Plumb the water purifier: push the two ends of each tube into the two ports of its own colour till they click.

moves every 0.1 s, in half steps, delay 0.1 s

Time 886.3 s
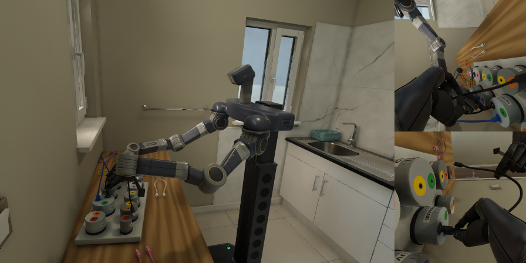C515 R404637481440564452547479414000t512537625i516552626m506544569r490542561l478540556e474610581 L433613461436564543444500417000t518460607i519447609m507455563r490457556l478458551e519593433

R503524506
R503532506
R501536510
R500536512
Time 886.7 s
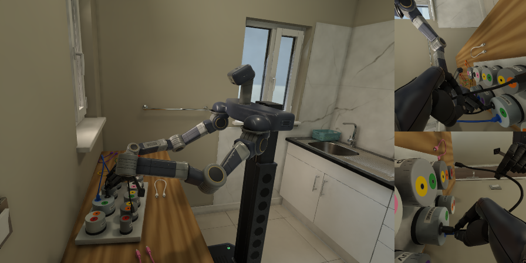C515 R404638482440564452547479414000t508538625i517552626m506544569r490542561l478540556e475610581 L433613461436564543444500417000t518460607i519447609m507455563r490457556l478458551e519593433

R495534516
R492532518
R490532517
hold
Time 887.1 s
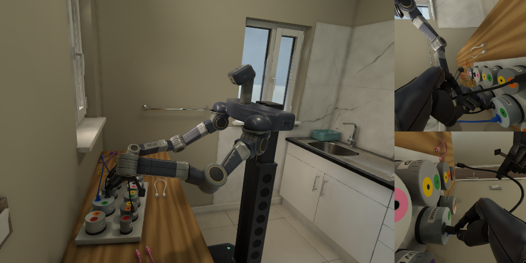C515 R404639483440563451547479415000t505539624i517551625m506544569r490542561l478540556e475611582 L433612461436564543444500417000t518460607i519447609m507455563r490457556l478458551e519593433

hold
hold
R492536509
R494538506
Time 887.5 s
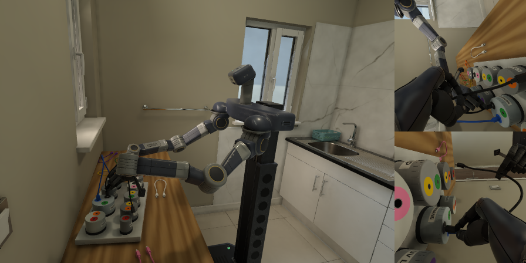C515 R404639483441563451548478415000t508539624i516552626m506544569r490542561l478540556e475611582 L433612461436564543444500417000t518460607i519447609m507455563r490457556l478458551e519593433

R496540502
R498540499
R498540499
hold
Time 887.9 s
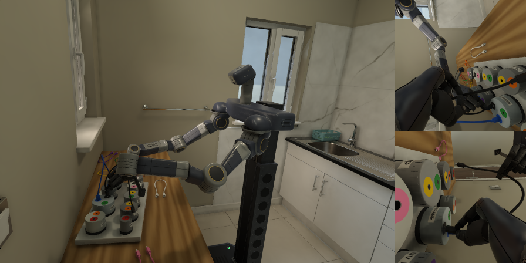C515 R404639482440563451547478415000t509539624i516552626m506544569r490542561l478540556e476611581 L433612461436564543444500417000t518460607i519447609m507455563r490457556l478458551e519593433

hold
hold
R498520503t507508498i502491497m500500501r500499501l501500501
R501502503t507500499i500500499m500500502r500500502l500500502
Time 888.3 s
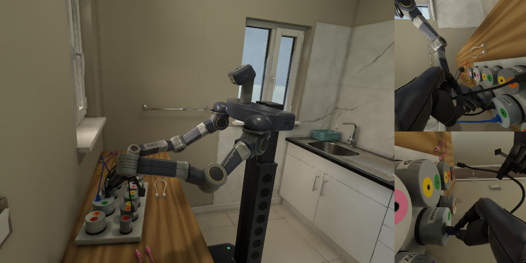C515 R404639482440563451547478414000t509539624i517552626m506544569r490542561l478540556e476611581 L433612461436564543444500417000t518460607i519447609m507455563r490457556l478458551e519593433

R499500502t506492500i498513501m500500504r500500502l501499503
Rt505489500i497517501m500500504r500500502
R500500504505502507500t503489500i498518499r500500502l501499502
R500494500507502516500i499510497e494492506
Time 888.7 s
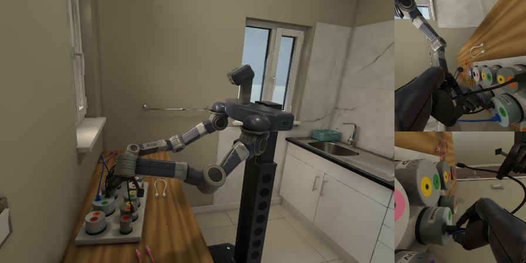C515 R404639482440565453546480414007t514531624i515563627m506544574r490541564l479539558e475611582 L432613461437565543444500417000t518460607i519447609m507455563r490457556l478458551e519593433

R501490498509500521500t500498500i500502499r500500501l500500501
R499490497511500525500i500498500r500499501
R499494497509502524500i500497501
R499496497508502518500
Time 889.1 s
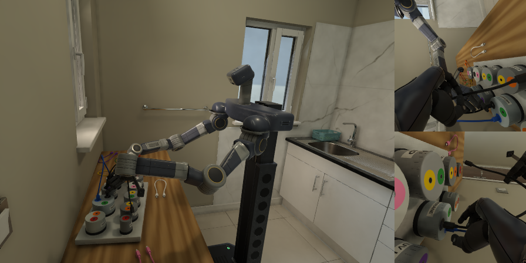C515 R402638481429557459548496412013t515527624i515568625m506544574r490540566l479539559e474609584 L432613461437564543444500417000t518460607i519447609m507455563r490457556l478458551e520593433

R502496501506502510500i500498500
hold
hold
R502500501
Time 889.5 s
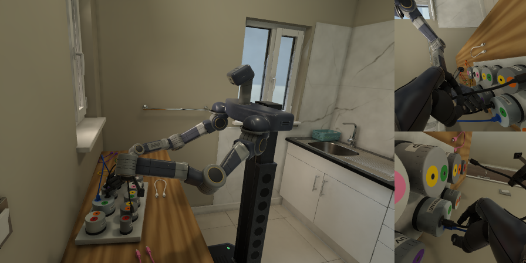C515 R402637481426554461547500412013t515527624i515566625m506544574r490540566l479539560e474609584 L432613461437564543444500417000t518460607i519447609m507455563r490457556l478458551e520593433

hold
hold
R511498502t500504500i500496500
R516496500t500505500i500495500
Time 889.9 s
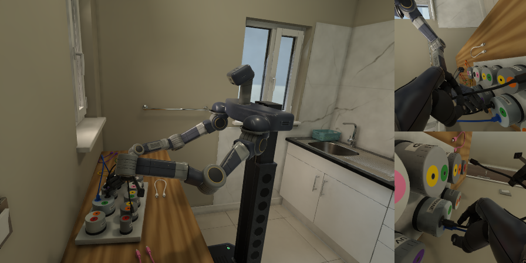C515 R402637481426555461547500412012t515527624i515566625m506544574r490540566l479539560e474609584 L432613461437564543444500417000t518460607i519447609m507455563r490457556l478458551e520593433

R513498501i500495500
Rt500504500i501495500
Rt500504500i501495500
Rt500504500i501495500
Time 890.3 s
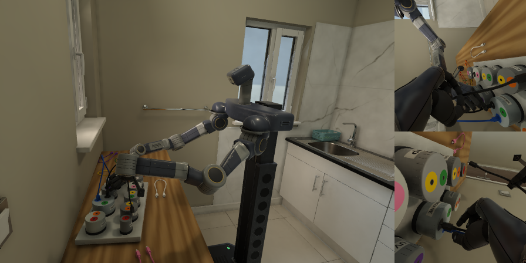C515 R404637481426554461547500412004t515533624i516560626m506544574r490540566l479539560e474610585 L432613461437564543444500417000t518460607i519447609m507455563r490457556l478458551e520593433

Rt500504500i500495500
Rt500504500i500495500
Rt500504500i501494500
Rt500502499i500497499
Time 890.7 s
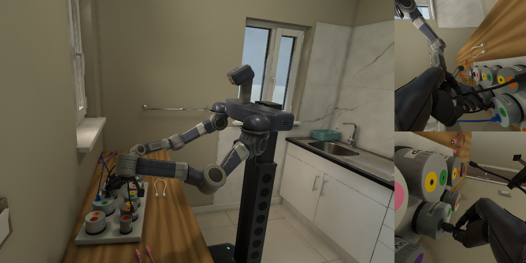C515 R404637481426555461547500412000t515536625i516556626m506544574r490540566l479539560e474610585 L432613461437564543444500417000t518460607i519447609m507455563r490457556l478458551e520593433

Rt501510497i502489496m500500499r500500499l500500499
Rt501514496i502486495m500500497r500500497l501500497
Rt501513496
Rm500500497r500500497
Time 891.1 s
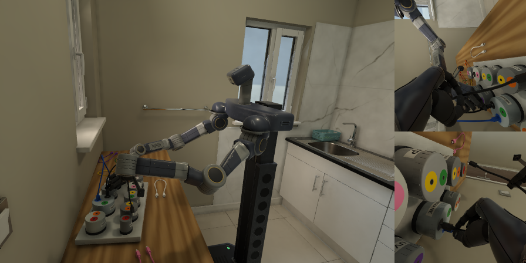C515 R404637481426555461547500412000t515537625i516555626m506544572r490540564l479539558e474609585 L432613461437564543444500417000t518460607i519447609m507455563r490457556l478458551e520593433

Rm500500497r500500497l501500497
Rt501513496m500500497
Ri502485495m500500497r500500497
Rt501514495i503485494m500500497r500501497l500500498
R501502503t501515495i503484494m500500497l500500498
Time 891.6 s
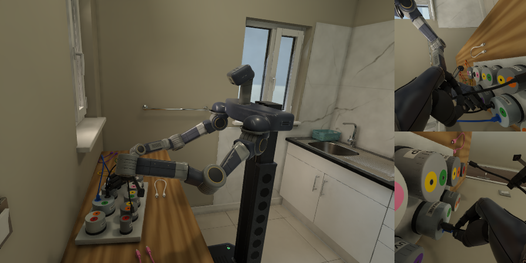C515 R404637481426554461547500412000t515537625i516554626m506544568r490540560l479539554e474609585 L432613461437564543444500417000t518460607i519447609m507455563r490457556l478458551e520593433

R500510504t501518494i503482493m500500497r500501497l500501498
R501518505t501520493i503479492m500500497
R501526505t502522491i504477490m500501498r500501498l500501499
R501526505t504524490i505474488m500501498l500501499
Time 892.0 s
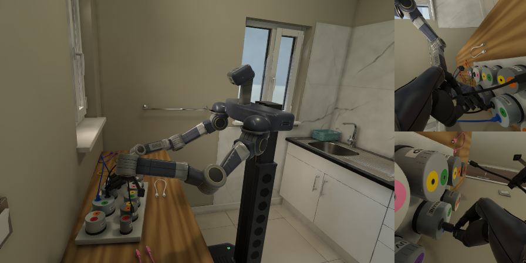C515 R404638481426554460547500412000t514538625i516554626m506544565r490541557l479540552e474610585 L433613461436564543444500417000t518460607i519447609m507455563r490457556l478458551e520593433

R500524504t505525490i504473488r499501499 L499500502
Ri505473488r499501499l500501499
R499520506
Rl500501500
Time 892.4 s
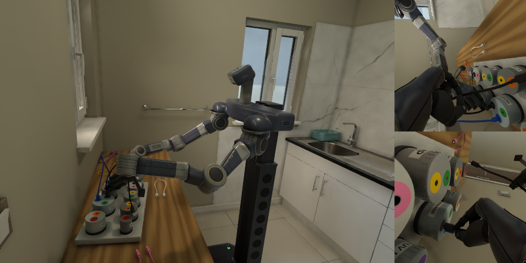C515 R404639481426553460547500412000t510539624i516555627m506545563r490542556l478541551e475611584 L433613461436564543444500417000t518460607i519447609m507455563r490457556l478458551e519593433

R500522507
R499528509
R497534512
R496538514
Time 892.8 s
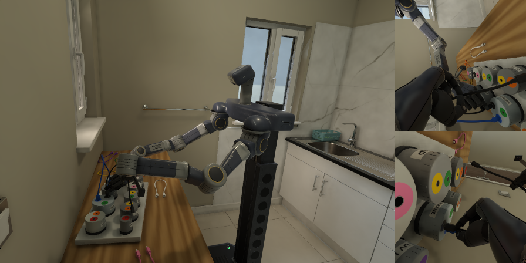C515 R404639481425553459547499412000t508540624i516556627m506545563r490542556l478542551e476612584 L433612461436564543444500417000t518460607i519447609m507455563r490457556l478458551e519593433

R493540519
R490540525 L496502502500500500500
R488540525
hold
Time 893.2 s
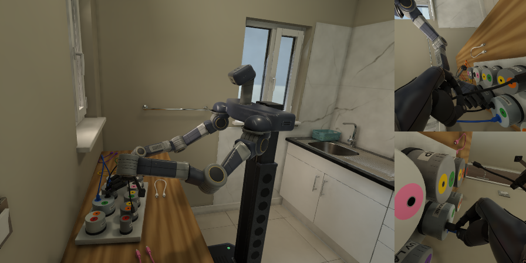C515 R404640482426552459548499412000t508541623i516557627m506545563r490542556l478542551e476613585 L433613460436564543444500417000t518460607i519447609m507455563r490457556l478458551e519593433

hold
R494522510
R498510503e492488498
R501500498e490484497
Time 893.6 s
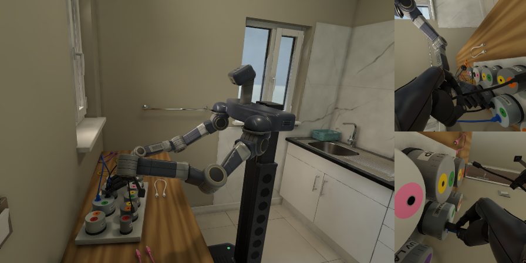C515 R404640482426553459548499412000t508542623i516557627m506545563r490542556l478542551e476613585 L433613460436564543444500417000t518460607i519447609m507455563r490457556l478458551e519593433

R503492495503500499500e491486495 L501498503
R503492495
R504494498
hold
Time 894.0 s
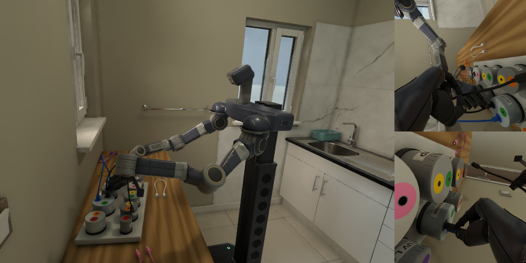C515 R404640482426555460547499412000t510540624i516556627m506545563r490542556l478542551e475611585 L432613461437564543444500417000t518460607i519447609m507455563r490457556l478458551e519593433

hold
Rr500501500
Rt507514494i503482492m500500503r500500502l500499501
Rt505497499i500500498m500499506r500498506l501499502
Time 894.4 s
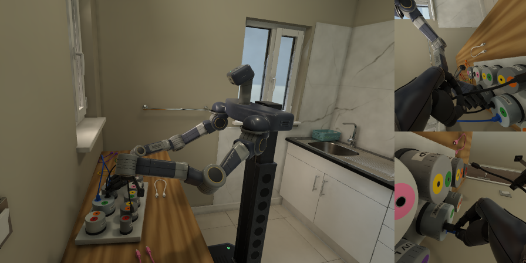C515 R404639481426555460547500412000t510539624i517555627m506545563r490543556l478542551e475610585 L432613461436564543444500417000t518460607i519447609m507455563r490457556l478458551e520593433

Rt505486500i498516500m500497509l501498507
Rt504485501i497516499m500499508r500498508
Rt503485500i498515499m500499504
Rt500494500i499505499m500500502l500499503
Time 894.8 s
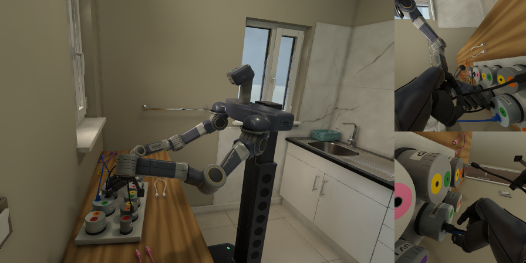C515 R404639481426554460548500412014t515527624i515568626m506543572r490540564l479540557e475610585 L432613460436564543444500417000t518460607i519447609m507455563r490457556l478458551e520593433

Ri500501500m500501502l500500501
R505498503l500500501
R521492512i500499500
R538484522t500501500 L501496505
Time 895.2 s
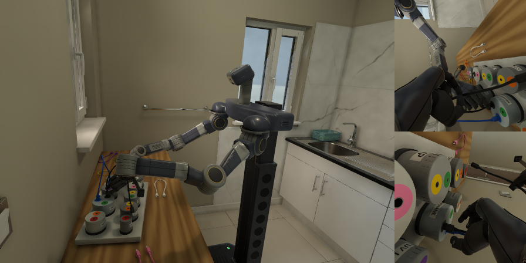C515 R405639481426554460548500412019t515523624i515571625m506543574r490540566l478539559e475610585 L432613461436564543444500417000t518460607i519447609m507455563r490457556l478458551e520593433

R553472533 L492486526
R562462536 L480474546
R564454537 L473466563
R562452536e507496548 L469462570
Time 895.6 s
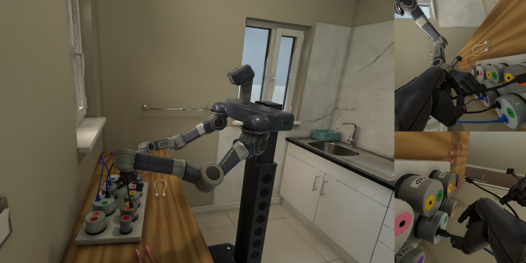C515 R417632488426554460547500412018t515524624i515571625m506544574r490540566l478539559e477612596 L429609467437564543444500417000t518460607i519447609m507455563r490457556l478458551e517592435

R562452536 L467462573500496500500
R562450536 L465466572501488498500e473482523
R560452537502498497500 L466472575499476497500
R552454542504496493500 L468480576499464495500
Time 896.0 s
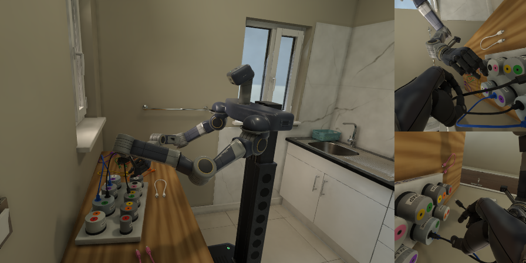C515 R431621496427555460548500412018t515524624i515571625m506544574r490540566l478539559e480613608 L420601484434566536452501412000t518460607i519447609m507455563r490457556l478458551e511588441

R537460556504492486500 L473492570498454492500
R519468567506488478500 L477500563499448490500
R500478572509484473500 L478504559501444491500e500500500
R487488571509482468500 L476506558501442491500
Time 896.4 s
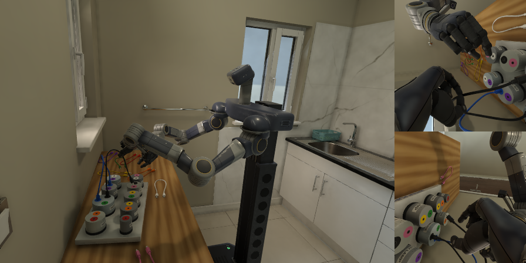C515 R437615508436564458553497415018t515524624i515571625m506544574r490540566l478539559e481610615 L415601496431571514482502402000t518460607i519447609m507455563r490457556l478458551e511590442

R481494570510482467500 L477506556501444491500
R477494568510482467500 L478506554500446493500
R479494560508484470500e483468502 L480504546500452493500
R484496548505486475500e484470500 L485502535499462495500
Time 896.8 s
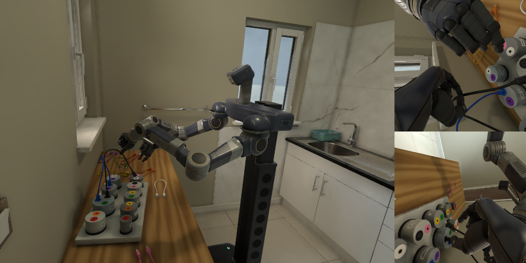C515 R434614523460580456562488423018t515524624i515571625m506544574r490540566l478539559e480604619 L410603507436575486523501403000t517460607i519447609m507455563r490457556l478458551e507586445

R491496527504492486500e489482496 L492500518499478497500
hold
hold
hold
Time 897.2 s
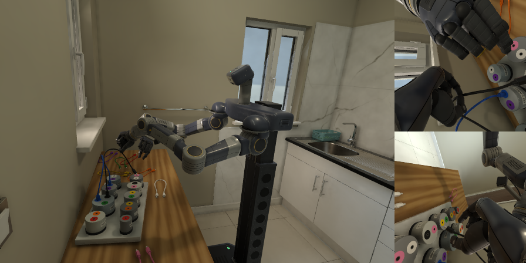C515 R432614528469584455565484426018t515524624i515571625m506544574r490540566l478539559e478601619 L408603511440577477536500407000t517460607i519447609m507455563r490457556l478458551e503581450

hold
hold
hold
hold
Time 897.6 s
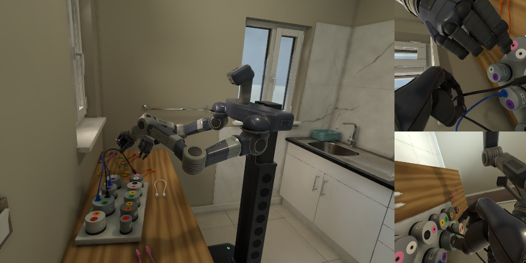C515 R432614528469584455565484426018t515524624i515571625m506544574r490540566l478539559e478601619 L408603511440577477536500407000t517460607i519447609m507455563r490457556l478458551e503582450

L505500499
R504500498
hold
hold
hold
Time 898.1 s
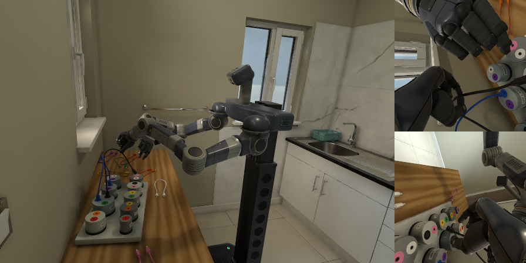C515 R432614527469584455565484425018t515524624i515571625m506544574r490540566l478539559e478601619 L408603510440576477536500407000t517460607i519447609m507455563r490457556l478458551e504582449

R494508483493500496500t500496500i500504500
R482516467484500491500
R475520456481500489500i500503500
R473522455481502489500
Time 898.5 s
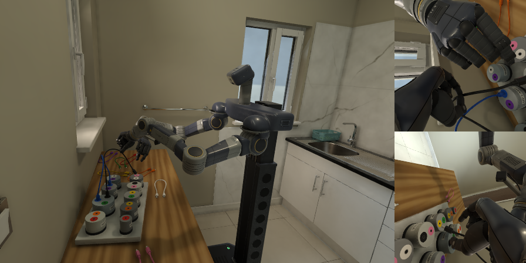C515 R430616523473582449564476427023t515521624i515574625m506544574r490540566l478539559e477603616 L408603510440576477536500407000t517460607i519447609m507455563r490457556l478458551e504582449

R478524458486502492500
R483522465491500495500
R486520471
R486518476
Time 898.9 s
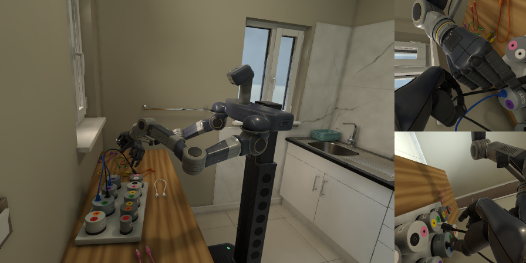C515 R424622513478578442562465430024t515520624i515574625m506544574r490540566l478539559e475606605 L408603510440577477536500407000t517460607i519447609m507455563r490457556l478458551e504582449

R492510486499502502500
hold
hold
R504498500500500500500
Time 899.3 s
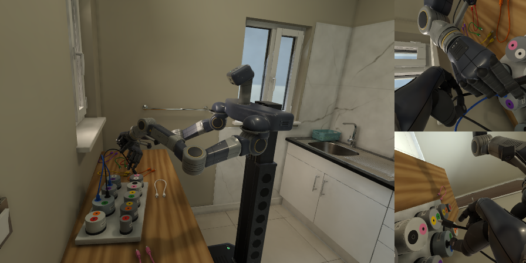C515 R423623511477578442562465429024t515520624i515574625m506544574r490540566l478539559e475606604 L408603510440577477536500407000t517460607i519447609m507455563r490457556l478458551e504582449

Rt500504500i500496500
R504498500t500505500
Ri500496500
R504498500t500504500i500496500
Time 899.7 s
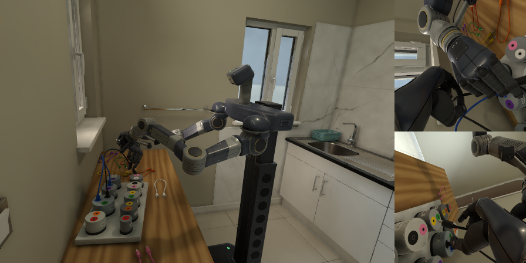C515 R423623511477578442562465429019t515523624i515571625m506544574r490540566l478539559e475607604 L408603510440577477536500407000t517460607i519447609m507455563r490457556l478458551e504582449

Rt500503500i500496500
Rt500503500i500496500
Rt500503500i500495500
Rt500503500i500495500
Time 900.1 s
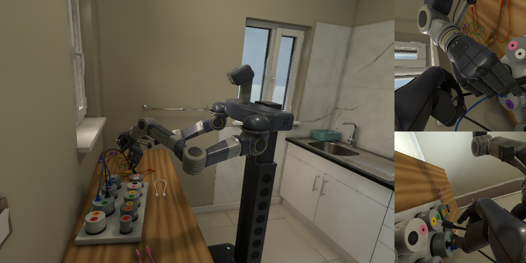C515 R423623511477578442562465429013t515527624i515566625m506544574r490540566l478539559e475607604 L408603510440577477536500407000t517460607i519447609m507455563r490457556l478458551e504582449

Rt500503500i500495500
Rt500504500i500495500
Ri501495500
Rt500504500i501495500
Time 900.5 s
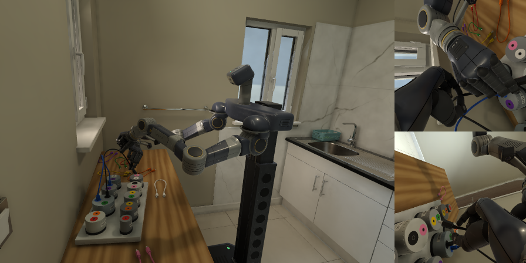C515 R423623511477578442562465429007t515531624i515561625m506544574r490540566l478539559e475607604 L408603510440577477536500407000t517460607i519447609m507455563r490457556l478458551e504582449

Rt500504500i501495500
Rt500504500i500495500
Rt499504500i500495500
Rt499504500i500495500
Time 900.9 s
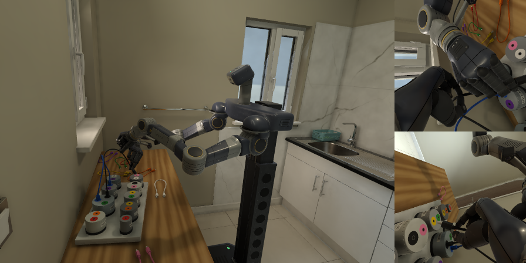C515 R423623511477578442562465429000t515535624i516555626m506544574r490540566l478539559e475607604 L408603510440577477536500407000t517460607i519447609m507455563r490457556l478458551e504582449

Rt500504500i501494499
Rt500505500i501493498
Rt500505499
Rt501511496i502488496m500500498r500500498l501500499
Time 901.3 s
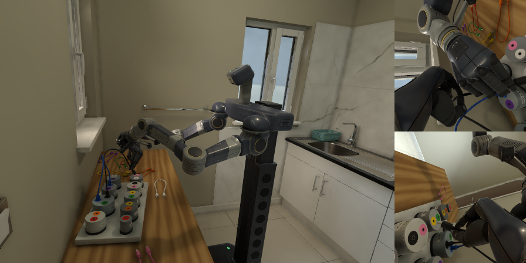C515 R423623511477578442562465429000t515536625i516553626m506544574r490540566l478539559e475607604 L408603510440577477536500407000t517460607i519447609m507455563r490457556l478458551e504582449

Rt501513495i502486495m500500497r500500497l501500497
Li506525479
Rm500500497r500500497 Lt503482487i504517486m500501502r500501502l500501501
Rm500500497r500500497l501500498 Lt501498496i501500496m500501506r500502505l501502505
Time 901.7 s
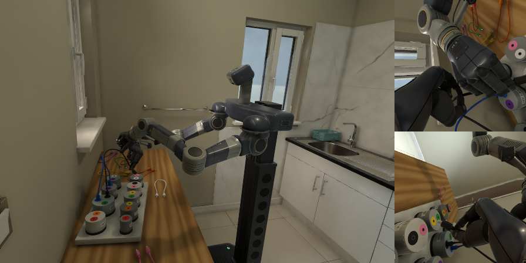C515 R423623511477578442562465429000t515537625i517551626m506544571r490540563l479539557e475607604 L408603510440577477536500407000t517460607i519447609m507455563r490457556l478458551e504582449

Rm500500497l501501498 Lt500512500i499487499m500503509r500504507l500501506
Rm500500497r500500497l500501498 Lt500515501i498485499m499501508r500502508l501502507
Rm500500497r500501497l500500498 Lt499516503i497485501m499500506
Rm500500497l500500498 Lt500507500i499494500
